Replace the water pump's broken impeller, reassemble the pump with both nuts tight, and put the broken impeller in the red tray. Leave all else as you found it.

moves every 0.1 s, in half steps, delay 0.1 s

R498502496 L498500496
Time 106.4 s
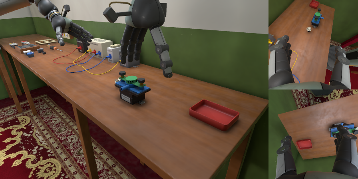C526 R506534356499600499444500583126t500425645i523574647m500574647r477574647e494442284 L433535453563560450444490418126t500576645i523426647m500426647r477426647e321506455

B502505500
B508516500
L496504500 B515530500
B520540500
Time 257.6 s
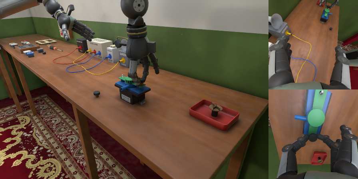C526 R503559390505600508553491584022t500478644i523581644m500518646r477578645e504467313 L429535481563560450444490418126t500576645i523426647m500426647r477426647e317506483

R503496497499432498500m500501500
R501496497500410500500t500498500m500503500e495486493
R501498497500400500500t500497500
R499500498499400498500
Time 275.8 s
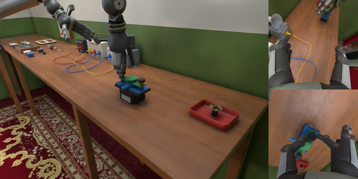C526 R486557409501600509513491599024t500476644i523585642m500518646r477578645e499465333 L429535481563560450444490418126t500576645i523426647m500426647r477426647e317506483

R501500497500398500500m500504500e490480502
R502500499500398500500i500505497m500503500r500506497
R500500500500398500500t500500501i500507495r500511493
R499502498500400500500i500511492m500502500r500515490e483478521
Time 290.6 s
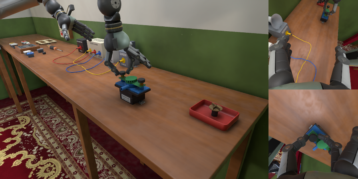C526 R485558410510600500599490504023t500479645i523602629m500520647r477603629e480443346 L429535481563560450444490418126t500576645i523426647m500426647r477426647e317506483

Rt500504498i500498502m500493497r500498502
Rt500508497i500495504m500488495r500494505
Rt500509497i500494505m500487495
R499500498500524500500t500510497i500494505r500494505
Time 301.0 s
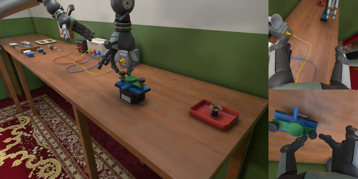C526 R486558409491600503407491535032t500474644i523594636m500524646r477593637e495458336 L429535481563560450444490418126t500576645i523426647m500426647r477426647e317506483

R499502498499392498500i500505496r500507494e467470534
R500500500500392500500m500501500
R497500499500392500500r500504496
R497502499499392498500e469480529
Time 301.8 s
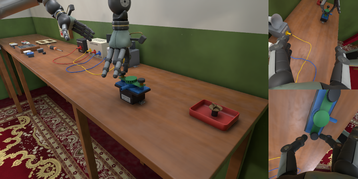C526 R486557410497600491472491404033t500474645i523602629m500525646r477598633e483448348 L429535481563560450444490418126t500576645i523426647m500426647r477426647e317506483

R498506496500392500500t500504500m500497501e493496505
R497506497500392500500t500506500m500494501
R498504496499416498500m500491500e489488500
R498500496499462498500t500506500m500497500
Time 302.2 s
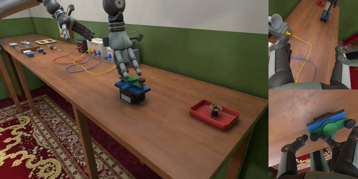C526 R485559410505600492552491415028t500477645i523602629m500523647r477598633e481447349 L429535481563560450444490418126t500576645i523426647m500426647r477426647e317506483

R499500498t500501500m500497499
Rt500506498i500499501m500489496r500503497
Rt500510496i500496504m500481493r500499500
Rt500509496i500492506m500484494r500496503
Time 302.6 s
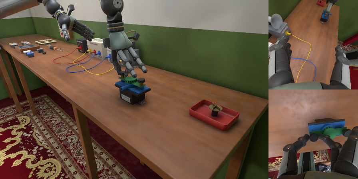C526 R486558410507599492566490425023t500480645i523602629m500520647r477598633e480446349 L429535481563560450444490418126t500576645i523426647m500426647r477426647e317506483

Rt500509497i500493506m500483494r500495504
R497500499503516501500t500510497i500494505r500497502
R499500498503550501500i500493505m500482493r500498501
R500500500501578502500t500512495i500494504m500479491r500498501
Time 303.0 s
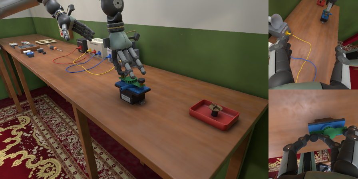C526 R486559410506600493562490422019t500482644i523595636m500519647r477591639e481447349 L429535481563560450444490418126t500576645i523426647m500426647r477426647e317506483

R498500501501588502500t500514494m500476489r500496502
R498500501500588500500t500515493i500496503m500472487r500495503
R497500499500588500500t500517492i500495503m500469485r500494503
R498500501501588502500t500518492i500496502m500467484r500495503
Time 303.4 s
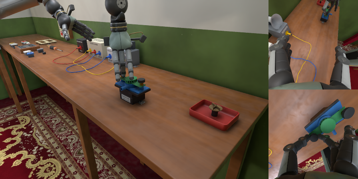C526 R486559409501600490505490401019t500483644i523589640m500519647r477587641e485452348 L429535481563560450444490418126t500576645i523426647m500426647r477426647e317506483

R496500502503588501500i500500499r500496502e521522489
R496500502503582501500i500499500r500496502
R496500502503568501500i500496502
R496500502501556502500i500494503
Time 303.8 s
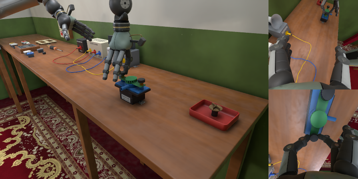C526 R486559409495600492445490417018t500483644i523585641m500519647r477582644e490457345 L429535481563560450444490418126t500576645i523426647m500426647r477426647e317505483

R495500504500554500500
R495500504502554499500i500496502r500498501
R495500504503552501500
R495500504503546501500
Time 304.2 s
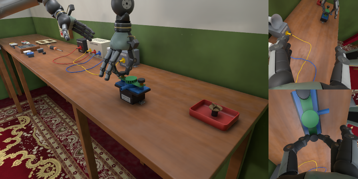C526 R486559409492600494416490446018t500483644i523580644m500519647r477580645e494461343 L429535481563560450444490418126t500576645i523426647m500426647r477426647e317506483

R496500506503532501500
R496500506502522499500
R496500506502518499500e498498501
R496500506503518501500
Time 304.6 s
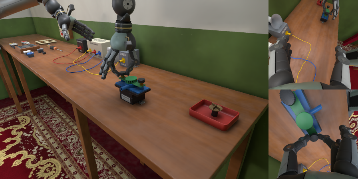C526 R486559408491600496405490469018t500483644i523578645m500519647r477579645e496464340 L429535481563560450444490418126t500576645i523426647m500426647r477426647e317506483

R496500506503518501500
R497500508502518499500
R497500508502518499500
R499502498500498500500
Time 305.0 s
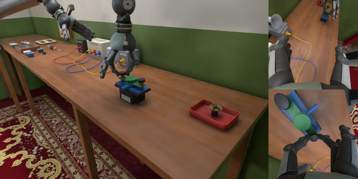C526 R486559408491600498402490482018t500483644i523578645m500519647r477579645e496464339 L429535481563560450444490418126t500576645i523426647m500426647r477426647e317506483

hold
R498502501
hold
hold
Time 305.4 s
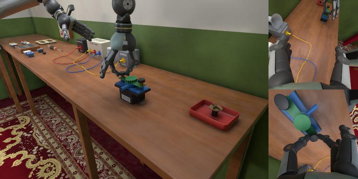C526 R486559408491600497402490481018t500483644i523578645m500519647r477579645e496464339 L429535481563560450444490418126t500576645i523426647m500426647r477426647e317506483

R498502501502528499500
R498502501502556499500
R500500500501564502500e510512487
R500500500501558502500e502496490
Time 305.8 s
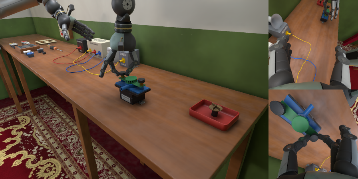C526 R486559408491600499400491501018t500483644i523578645m500519647r477579645e498466338 L429535481563560450444490418126t500576645i523426647m500426647r477426647e317506483

R501502502502552499500e500492491
R501502502502544499500
R501500502501528502500
hold
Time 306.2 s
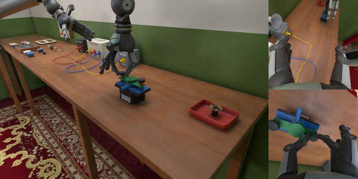C526 R486559408491600503408490538018t500482644i523578645m500519647r477579645e499466335 L429535481563560450444490418126t500576645i523426647m500426647r477426647e317506483

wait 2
Rt500510496m500482493
Rt500501500m500499500
R503498501t500499500m500501500
hold
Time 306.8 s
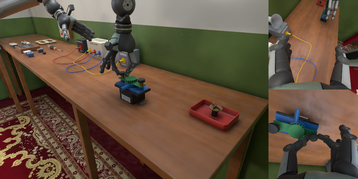C526 R486559408490599503410490542020t500481644i523578645m500519647r477579645e499466335 L429535481563560450444490418126t500576645i523426647m500426647r477426647e317506483

Rt500500499m500500499
R498498496t500499500m500500499
R498482496t500495500i500502499m500504500r500502499
R498462496501500497500t500497500i500508496m500502500r500508496
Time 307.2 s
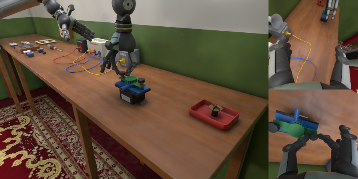C526 R486558409490599503410490542023t500480644i523578645m500521647r477579645e499466335 L429535481563560450444490418126t500576645i523426647m500426647r477426647e317506483

R498450494508500492500t500494500i500513493m500504500r500512493
R494444492513500486500t500493500i500514492m500506500r500514492
R492440486518502481500t500490500i500513491m500509500r500513491e492458456
R488438481521502478500t500488500i500509493m500510500r500511492
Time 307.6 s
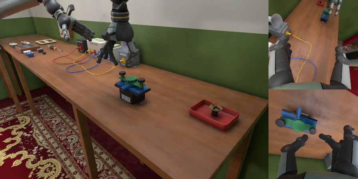C526 R486548408496600509409493542033t500474645i523590639m500525647r477590639e498460330 L429535481563560450444490418126t500576645i523426647m500426647r477426647e317506483

R485440476521502478500t500487500i500507494m500511500r500505496
R484446472519502479500t500487500i500506495m500512500
R484462474514500483500t500489500m500510500r500504496
R488478481509500490500r500504497
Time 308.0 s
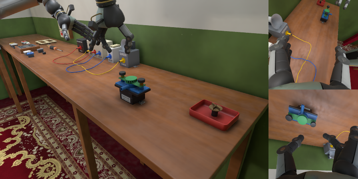C526 R483535404513596524410502543059t500461645i523600632m500538647r477599633e496452318 L429535481563560450444490418126t500576645i523426647m500426647r477426647e317506483

R493492490505500496500i500501499
R498498494
hold
hold
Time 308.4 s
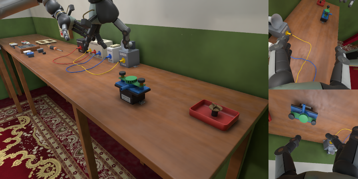C526 R481531402518594528410504543071t500455645i523602630m500544647r477601630e496450315 L429535481563560450444490418126t500576645i523426647m500426647r477426647e317506483

hold
hold
hold
hold
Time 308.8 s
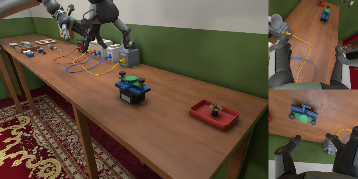C526 R482531402518594528410504543072t500454645i523602629m500544647r477602629e496450315 L429535481563560450444490418126t500576645i523426647m500426647r477426647e317506483

hold
hold
hold
hold
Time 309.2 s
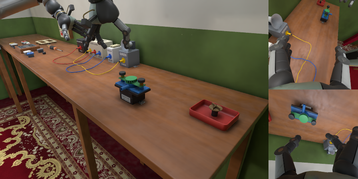C526 R482531402518594528410504543072t500454645i523602629m500544647r477602629e496450315 L429535481563560450444490418126t500576645i523426647m500426647r477426647e317506483

done
